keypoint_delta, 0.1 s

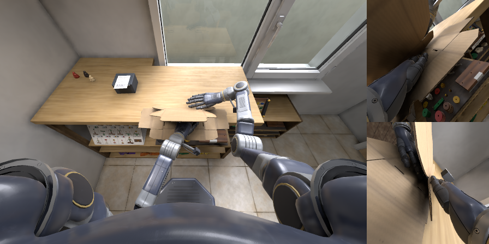R 116 595 466, -36 93 11, -93 -35 -8, 25, tips 47 107 72, 26 141 100, 5 153 102, -18 145 97, -39 120 88. L 24 626 327, 12 93 33, -33 36 -87, 31, tips 56 -104 74, 27 -145 95, 4 -155 99, -18 -146 96, -40 -124 84. Base. Head 0 58. Camera 1377, 0 85 53, 100 0 0

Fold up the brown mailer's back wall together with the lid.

R498506497514504504493498501t521490504i500502497m500501500r500500500l500502497 L502510502501497499491512474t500500500i499507507m502509509r501507508l500500500 B500500500 E499500
